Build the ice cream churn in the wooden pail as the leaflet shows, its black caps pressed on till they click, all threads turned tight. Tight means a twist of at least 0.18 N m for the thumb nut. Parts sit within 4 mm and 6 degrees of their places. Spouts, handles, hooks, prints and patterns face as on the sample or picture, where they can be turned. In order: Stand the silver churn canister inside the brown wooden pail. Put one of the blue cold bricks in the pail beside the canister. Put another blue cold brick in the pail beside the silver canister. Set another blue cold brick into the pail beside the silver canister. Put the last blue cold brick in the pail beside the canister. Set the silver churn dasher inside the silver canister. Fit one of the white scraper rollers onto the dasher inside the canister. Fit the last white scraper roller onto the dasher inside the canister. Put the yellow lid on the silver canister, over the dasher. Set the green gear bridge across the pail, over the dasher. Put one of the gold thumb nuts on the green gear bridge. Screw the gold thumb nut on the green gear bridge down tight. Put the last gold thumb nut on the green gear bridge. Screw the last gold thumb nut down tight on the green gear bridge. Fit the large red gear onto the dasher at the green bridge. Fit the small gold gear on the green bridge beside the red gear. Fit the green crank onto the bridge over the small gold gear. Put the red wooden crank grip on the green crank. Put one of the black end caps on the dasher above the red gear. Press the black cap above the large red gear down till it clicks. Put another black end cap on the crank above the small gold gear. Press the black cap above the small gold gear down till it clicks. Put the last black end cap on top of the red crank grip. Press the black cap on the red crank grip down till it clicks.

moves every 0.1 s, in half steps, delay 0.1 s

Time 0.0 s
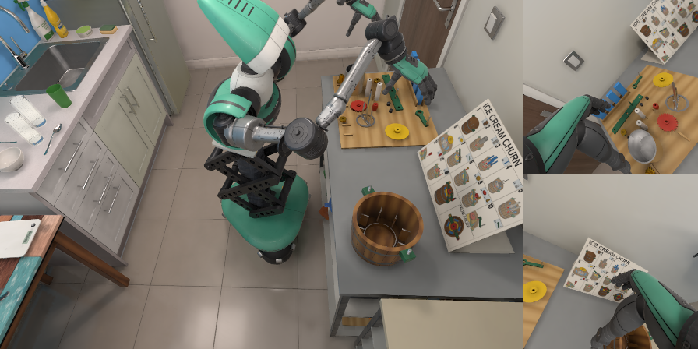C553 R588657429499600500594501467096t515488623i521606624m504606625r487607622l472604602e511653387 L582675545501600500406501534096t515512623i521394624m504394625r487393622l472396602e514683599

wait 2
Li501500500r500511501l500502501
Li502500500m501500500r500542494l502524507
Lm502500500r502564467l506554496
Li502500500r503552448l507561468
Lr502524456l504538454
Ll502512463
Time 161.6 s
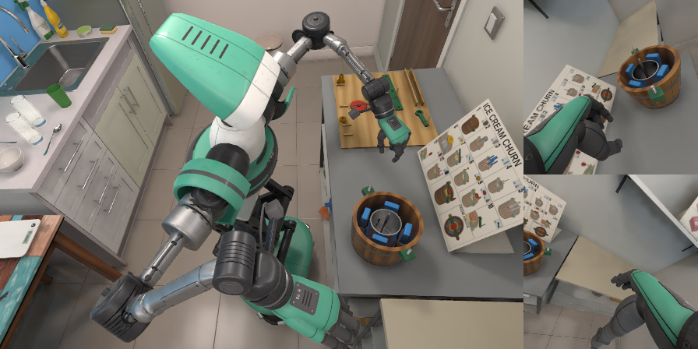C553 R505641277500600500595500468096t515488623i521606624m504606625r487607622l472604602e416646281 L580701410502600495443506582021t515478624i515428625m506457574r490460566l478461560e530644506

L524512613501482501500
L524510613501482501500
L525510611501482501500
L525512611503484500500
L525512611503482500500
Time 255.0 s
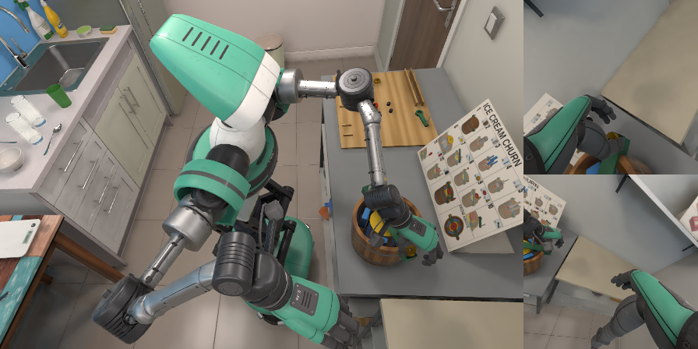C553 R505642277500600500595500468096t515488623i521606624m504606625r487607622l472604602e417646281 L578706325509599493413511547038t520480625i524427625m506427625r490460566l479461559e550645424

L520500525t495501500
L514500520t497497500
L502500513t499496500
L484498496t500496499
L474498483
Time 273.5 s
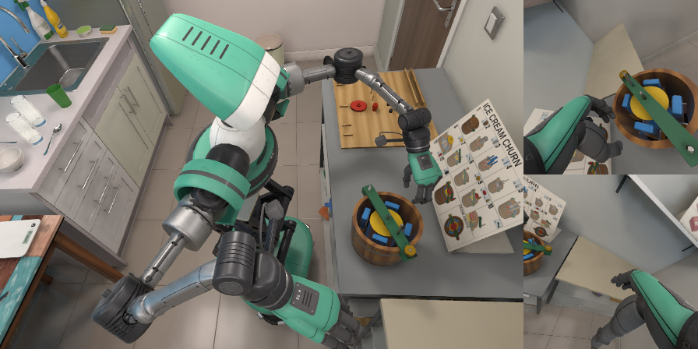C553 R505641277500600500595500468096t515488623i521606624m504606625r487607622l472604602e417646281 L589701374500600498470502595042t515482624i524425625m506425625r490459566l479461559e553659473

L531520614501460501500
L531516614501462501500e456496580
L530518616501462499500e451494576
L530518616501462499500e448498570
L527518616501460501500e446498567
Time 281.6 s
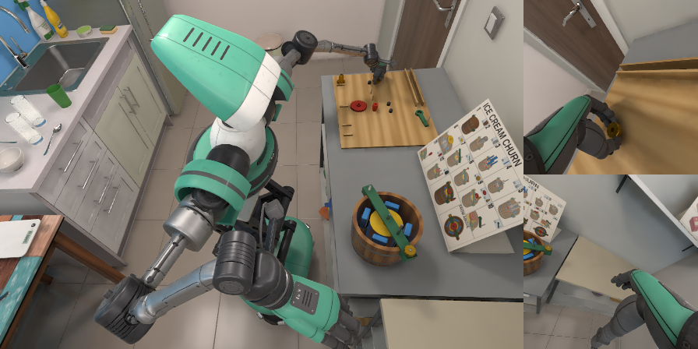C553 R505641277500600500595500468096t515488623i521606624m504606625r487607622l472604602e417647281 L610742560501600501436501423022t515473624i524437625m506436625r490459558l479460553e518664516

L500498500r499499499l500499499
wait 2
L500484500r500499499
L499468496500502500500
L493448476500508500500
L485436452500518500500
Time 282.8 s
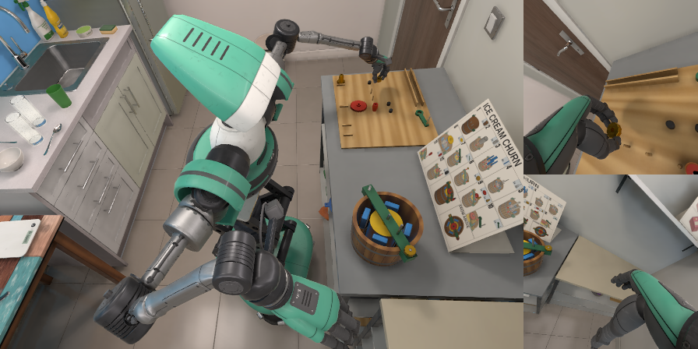C553 R505642277500600500595500468096t515488623i521606624m504606625r487607622l472604602e418647281 L604725538502600502418502443022t515473624i524437625m506436625r490457556l478458551e503655522

L466478386499540501500e459486508
L466480386499540501500e463492506
L468480384499542501500
L468480384497542503500
L468478387499540501500
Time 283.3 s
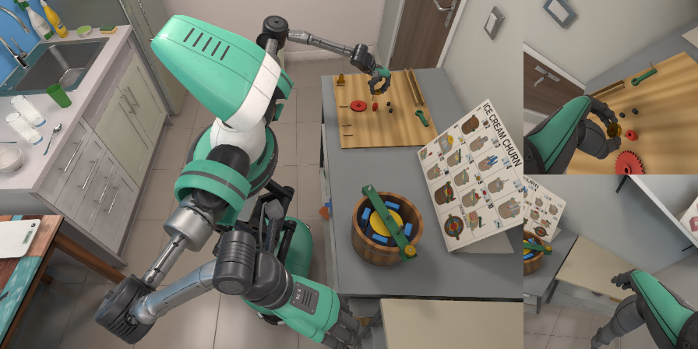C553 R505641277500600500595500468096t515488623i521606624m504606625r487607622l472604602e418647281 L596720509502600502403502474022t515473624i524437625m506436625r490457556l478458551e493651524

L468478387497540500500
L466478386499540501500
L466478386499540501500
L468480384499540501500e511510500
L468480387499540501500
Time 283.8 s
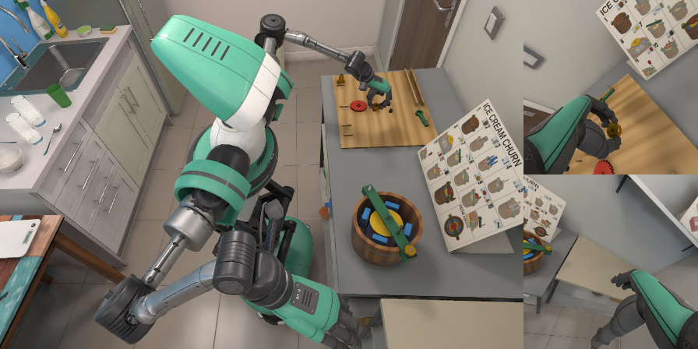C553 R505641277500600500595500468096t515488623i521606624m504606625r487607622l472604602e418647281 L588715481502600501400502508022t515473624i524437625m506436625r490457556l478458551e491649524

L468478387499540501500
L468478387499540501500
L468478387499540501500
L468478387500540500500
L469478389499540499500
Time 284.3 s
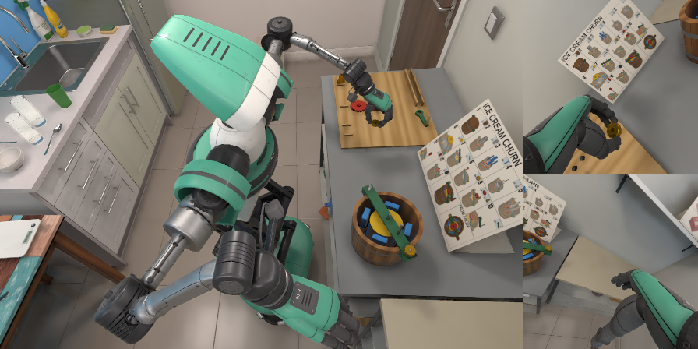C553 R505642277500600500595500468096t515488623i521606624m504606625r487607622l472604602e418647281 L580709452501600500409501542022t515473624i524437625m506436625r490457556l478458551e498652523

L469478389499540499500
L469478389499538501500
L468476387499538501500
L468478387500540500500
L468478387500540500500e584522451
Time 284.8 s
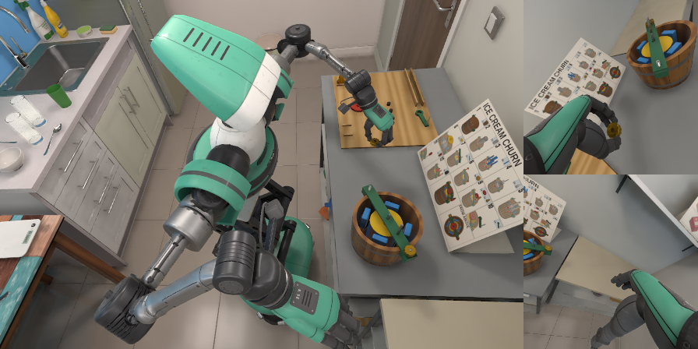C553 R505641277500600500595500468096t515488623i521606624m504606625r487607622l472604602e418647281 L573704424501600500428501570022t515473624i524437625m506436625r490457556l478458551e515658518

L469478389500540500500
L469478389500538500500
L468482387499538501500
L470486393497536500500
L472492403497534500500
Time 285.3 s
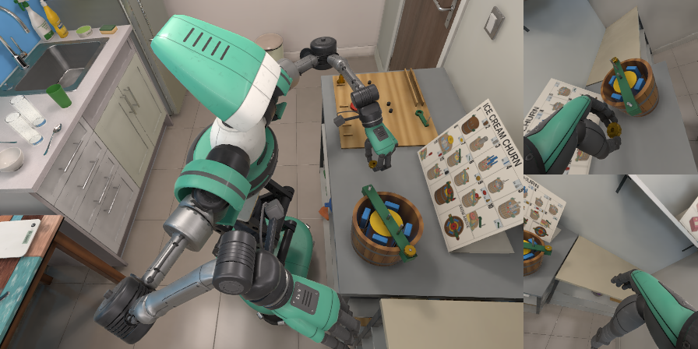C553 R505641277500600500595500468096t515488623i521606624m504606625r487607622l472604602e418647281 L565699396501600500456501590022t515473624i524437625m506436625r490457556l478458551e536663502

L478502425499526499500
L485510449500518500500
L493512476500510500500
L497510492
L500506500
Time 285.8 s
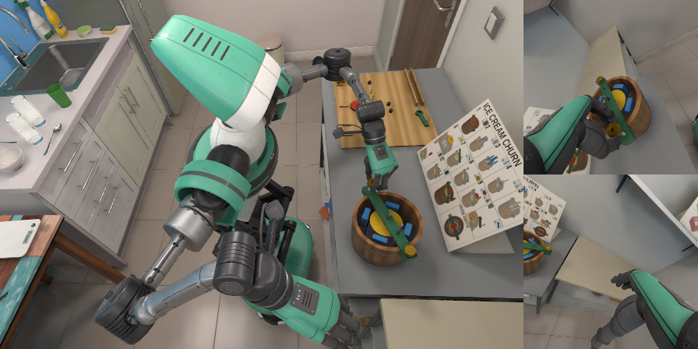C553 R505642277500600500595500468096t515488623i521606624m504606625r487607622l472604602e418647281 L561700381501600500472501596022t515473624i524437625m506436625r490457556l478458551e546667487

hold
hold
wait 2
L499500501499500499500
L497502503
L496506504500500497500e497494506
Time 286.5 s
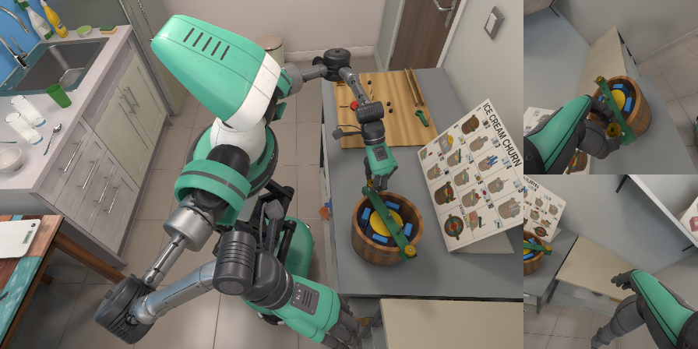C553 R505642277500600500595500468096t515488623i521606624m504606625r487607622l472604602e418647281 L561701381501600499472502596022t515473624i524437625m506436625r490457556l478458551e546667488

L497510503
L499512501
L499512501
L499512501
L500512500
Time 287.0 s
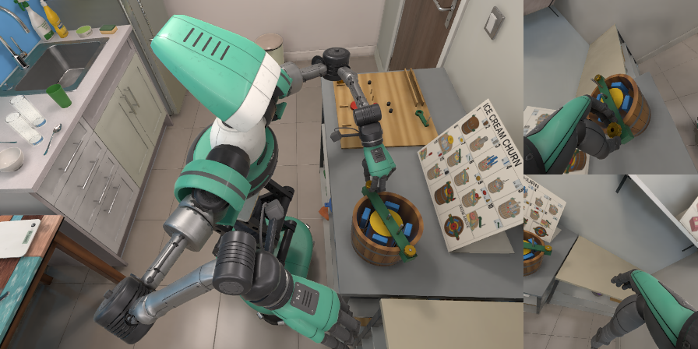C553 R505642277500600500595500468096t515488623i521606624m504606625r487607622l472604602e418647281 L561704382502600499472502596022t515473624i524437625m506436625r490457556l478458551e546667489

L500510500
L500506500
L500502500499500499500
hold
hold
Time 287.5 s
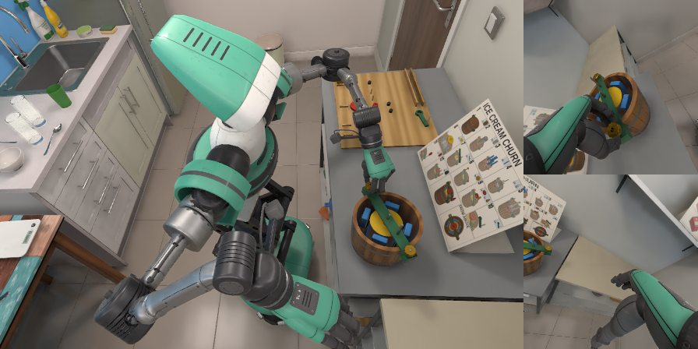C553 R505642277500600500595500468096t515488623i521606624m504606625r487607622l472604602e418647281 L561706382503600498472502596022t515473624i524437625m506437625r490457556l478458551e545668489

Lt502491498i499504499m499504498
Lt501497500i500502500m500502500
Lt500501500i500499500m500499500
Lt500501500i500499500
Lt500502500i500498500m500498500
Lt500502500i500498500m500497500
Lt500506500i500493500m500492500r500501501l500501501
Lt500505500i500493500r500503503l500501504
Lt500502500r500502506l500501503
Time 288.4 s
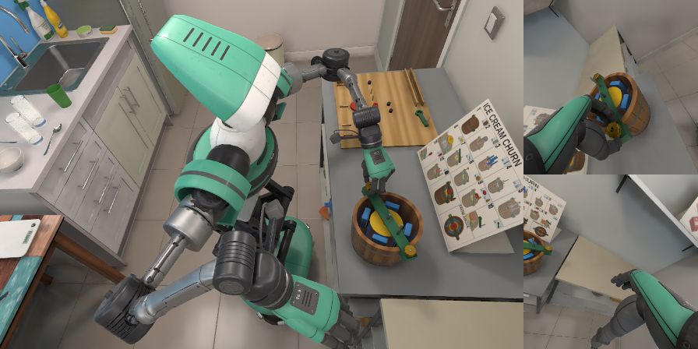C553 R505642277500600500595500468096t515488623i521606624m504606625r487607622l472604602e418647281 L561706382503600498472502596030t515477624i524433626m506432625r490458556l478459551e545668489

Ll501502504
Li499499500r500500503l501502503
Lr500500502l501501503
L500498500499500501500r500500502
L501494496489500500500r500500502l500500502
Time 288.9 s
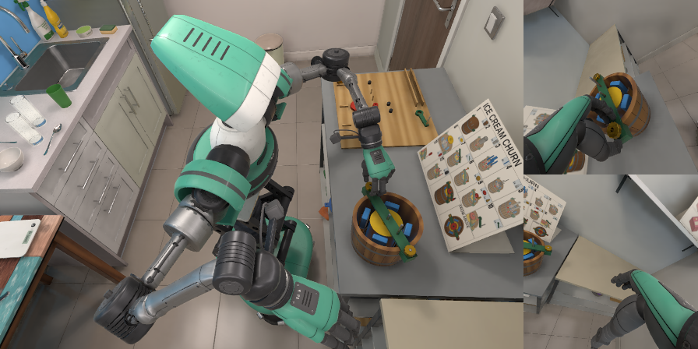C553 R505642277500600500595500468096t515488623i521606624m504606625r487607622l472604602e418647281 L561706382503600498472502596037t515479624i524427626m506427625r490460563l479461557e545668489

L507492493480500500500r500500502
L515494493484500499500r500500502
L524498493492500500500
L528500486
L525500477t499496500
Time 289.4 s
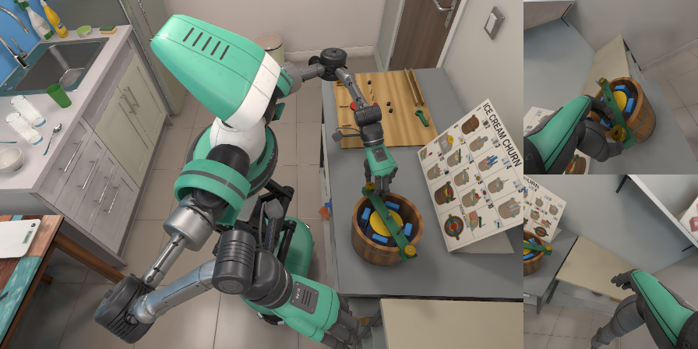C553 R505641277500600500595500468096t515488623i521606624m504606625r487607622l472604602e418647281 L563705380503599488472512595041t516483625i523427626m506427625r490460566l478461559e544669491

L512500470t499495500
L500500466t500493500
L485500469t502493499
L474500475t504494499
L467500488t505497499
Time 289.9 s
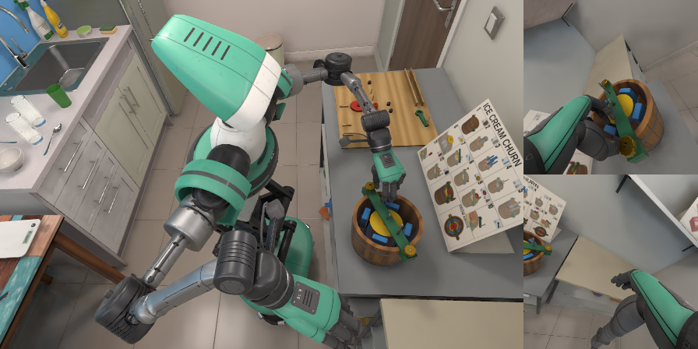C553 R506642277500600500595500468096t515488623i521606624m504606625r487607622l472604602e418647281 L566705374503599488472512595037t511479624i523427626m506427625r490460566l478461559e547671485

L462500499t507500500
L466502515t506504501
L473502524t505507502
L486502531t503509502
L499502535t500510502
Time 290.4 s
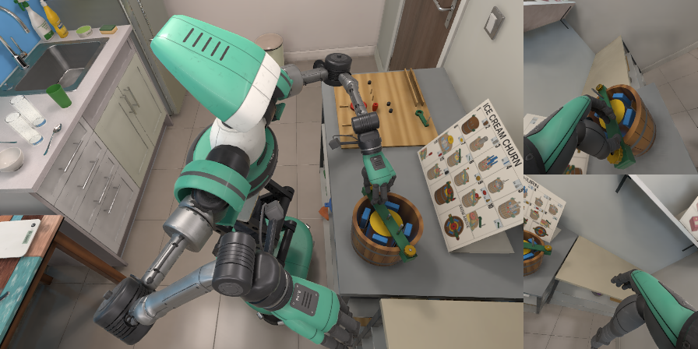C553 R505642276500600500595500468096t515488623i521606624m504606625r487607622l472604602e417647281 L559704374503599488472512595029t518472623i523427626m506427625r490460566l478461559e546671486

L513504532t497510501
L523502525t496507501e489488520
L530500512t495504500
L533500501t495501500
L527500487t498497500
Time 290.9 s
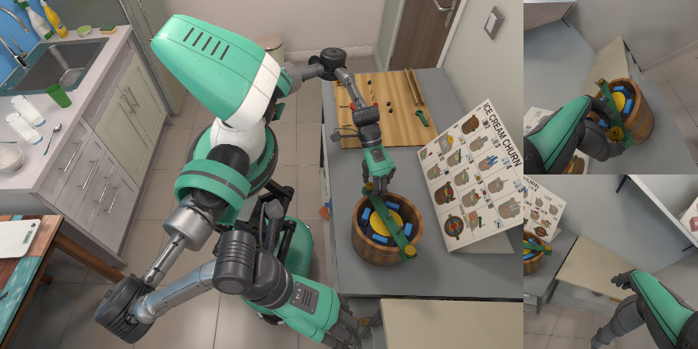C553 R505641277500600500595500468096t515488623i521606624m504606625r487607622l472604602e417647281 L562705380503599488472512595042t517484625i523427626m506427625r490460566l478461559e543669492

L521500479t499496500
L511498472t500495499
L501500467t501493499
L485500469t502493499
L474500475t505493499
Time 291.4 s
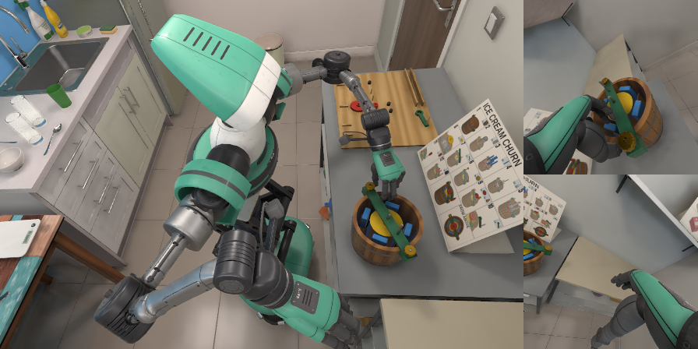C553 R506641277500600500595500468096t515488623i521606624m504606625r487607622l472604602e417647281 L567705376503599488472512595041t511483625i523427626m506427625r490460566l478461559e546670487

L466500486t506496500
L462498496t509497500
L463500512t508502501
L473502524t506505501
L486504534t503508502
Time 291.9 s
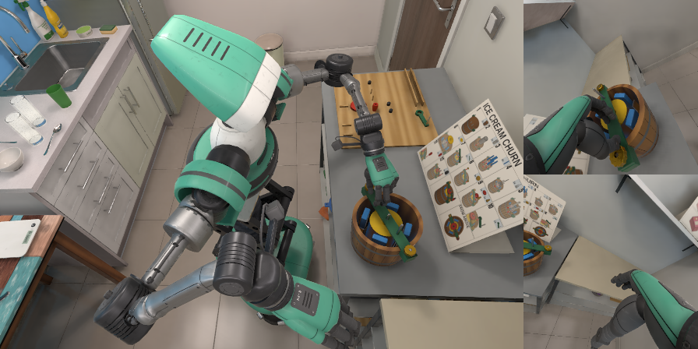C553 R505642276500600500595500468096t515488623i521606624m504606625r487607622l472604602e417647281 L560705372503599488473512595029t517471623i523427626m506427625r490460566l478461559e547671485

L499502535t500509502
L513502532t497510502
L523502525t494509501
L533502515t493506500
L534502505t492502499
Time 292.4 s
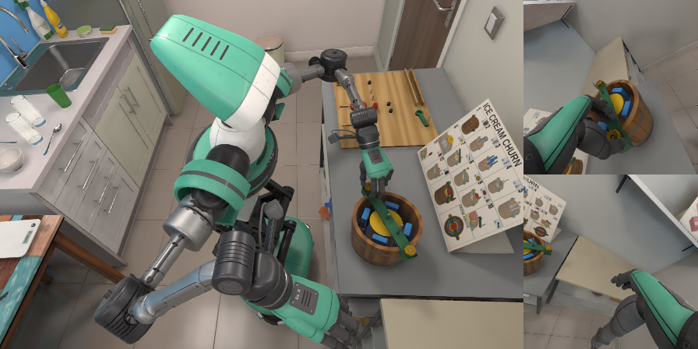C553 R505641277500600500595500468096t515488623i521606624m504606625r487607622l472604602e417647281 L560705380503599488472512595039t522481625i523427626m506427625r490460566l478461559e543670492

L524500504t494499499
L509500508t497497500
L487498510t500497500
L470498507t502497500
L473498502
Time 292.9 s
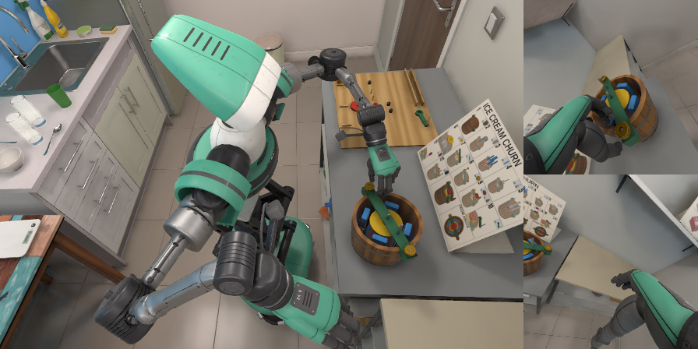C553 R506642277500600500595500468096t515488623i521606624m504606625r487607622l472604602e417647281 L564705382503599488472512595040t513482625i523427626m506427625r490460566l478461559e543670493

hold
hold
hold
hold
L499500501
